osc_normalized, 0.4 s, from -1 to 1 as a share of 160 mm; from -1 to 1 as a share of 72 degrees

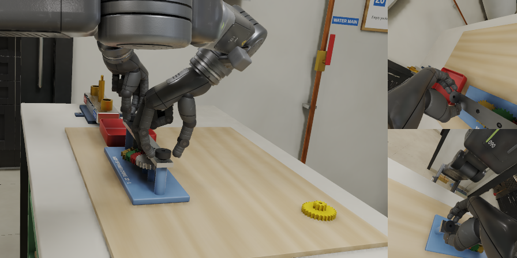R 441 -121 100, 0 0 -100, -98 22 0, 29, tips 14 25 124, 24 69 125, 5 69 126, -10 43 57, -22 41 51. L 441 103 100, 0 0 -100, -59 -81 0, 29, tips 14 -25 124, 24 -69 125, 6 -69 125, -10 -43 56, -22 -41 51. Base. Camera 194 -827 355, 37 89 -28, 93 -36 10

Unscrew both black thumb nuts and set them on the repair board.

[-0.001, -0.010, -0.004, -0.001, 0.001, -0.647, 0.27, 0.006, 0.000, 0.000, 0.000, -0.007, 0.000, 0.006, 0.001, 0.000, 0.001, -0.006, 0.016, -0.001, -0.003, 0.010, -0.005, 0.001, -0.001, -0.006, 0.002, -0.646, 0.27, 0.000, 0.000, 0.000, 0.000, -0.006, 0.000, 0.000, 0.007, 0.005, 0.000, 0.003, 0.024, 0.000, -0.002, 0.017, 0.000, 0.000, 0.000]
